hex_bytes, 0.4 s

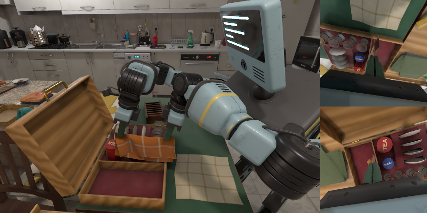R -148 386 535, -30 95 3, 11 0 99, 2. L 19 388 511, -30 95 4, -12 0 -99, 2. Base. Camera 1386, -1 46 89, 100 1 0

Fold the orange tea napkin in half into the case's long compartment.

9FE6DE90C8218067A5FFF6088D490F7DE7FC7B2FFF800800800
